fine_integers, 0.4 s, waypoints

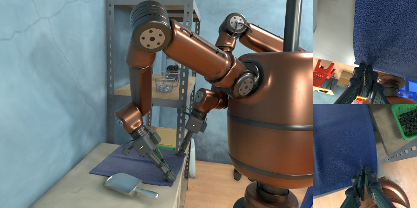R 283 275 825, 25 21 -95, 65 -76 0, 4. L 135 446 826, -48 -41 -78, 66 -75 0, 4. Camera -505 946 1296, 81 -54 -24, -55 -84 4
28279,27546,82519,-28043,-10406,-4679,388,13472,44622,82563,25820,9675,-9194,354

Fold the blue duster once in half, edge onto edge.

28347,27859,87358,-28030,-10413,-4672,574,13356,44697,87392,25805,9678,-9187,512
